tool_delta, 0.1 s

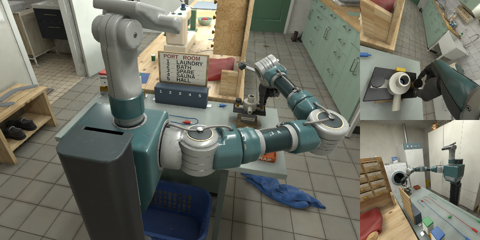R 361 551 916, -1 100 0, 62 1 79, 15, tips 14 25 124, 16 66 125, 7 44 69, -9 40 61, -21 40 55. Base. Camera 1558, 0 58 82, 100 0 0

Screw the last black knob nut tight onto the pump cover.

R499501499499500447499t500501500i500500500m500500500r500500500l500500500 B500500500
